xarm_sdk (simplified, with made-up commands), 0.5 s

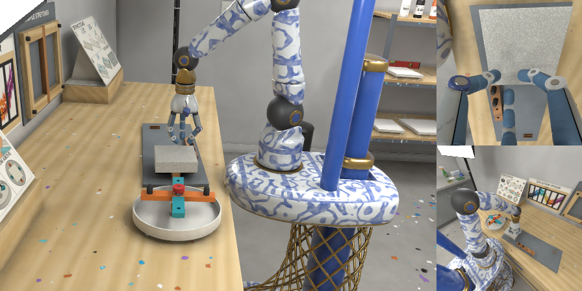R 367 -36 976, 0 1 -100, 91 -42 -1, 30, tips 0 -23 146, 20 12 147, -20 11 147. Base. Camera 357 1231 1475, -8 -92 -38, -100 5 8
arm.set_servo_cartesian([366.5, -36.2, 975.7, -179.5, -0.5, 65.0])
arm.set_gripper_position(179)
arm.move_thumb(0.0, -22.9, 146.4)
arm.move_index(19.7, 11.6, 146.6)
arm.move_middle(-20.2, 11.1, 146.5)
base.move(0.0, 0.0, 0.0)

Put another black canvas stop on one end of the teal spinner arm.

arm.set_servo_cartesian([340.3, -144.3, 946.9, -179.6, 0.0, 64.9])
arm.set_gripper_position(178)
arm.move_thumb(0.0, -23.0, 146.4)
arm.move_index(19.8, 11.0, 146.5)
arm.move_middle(-20.3, 11.1, 146.5)
base.move(0.0, 0.1, 0.0)
